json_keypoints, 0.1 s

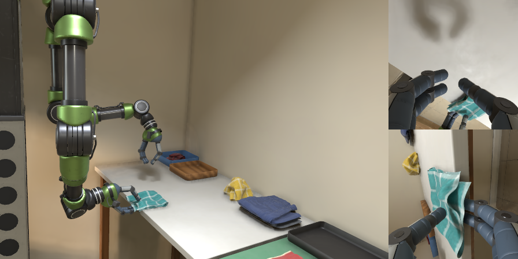R 318 -94 810, 89 13 -44, -43 -7 -90, 21, tips 0 -19 146, 12 19 147, -12 19 147. L 438 113 912, -12 -13 -98, 73 -68 0, 15, tips 0 16 145, 12 -16 147, -12 -15 147. Base. Camera -36 -1337 1376, 42 89 -20, 91 -42 6
{"right": {"points": [211.5, -109.8, 862.7, 327.0, -92.3, 828.5, 309.4, -95.1, 791.9], "thumb": [0.0, -18.8, 145.7], "index": [11.5, 19.2, 147.1], "middle": [-11.5, 18.8, 147.1]}, "left": {"points": [452.4, 128.1, 1029.8, 450.6, 100.9, 911.6, 425.2, 124.6, 911.7], "thumb": [0.0, 16.2, 145.4], "index": [11.5, -15.9, 146.5], "middle": [-11.5, -15.5, 146.5]}, "base": [0.0, 0.0, 0.000]}

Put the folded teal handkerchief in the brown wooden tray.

{"right": {"points": [210.0, -110.4, 863.1, 323.1, -93.3, 823.9, 310.4, -95.3, 797.3], "thumb": [0.0, -12.8, 145.7], "index": [11.5, 13.2, 147.1], "middle": [-11.5, 12.8, 147.1]}, "left": {"points": [452.6, 128.1, 1029.7, 450.9, 100.8, 911.6, 425.2, 124.7, 911.6], "thumb": [0.0, 16.4, 145.5], "index": [11.5, -15.9, 146.8], "middle": [-11.5, -15.5, 146.3]}, "base": [0.2, 0.0, 0.000]}
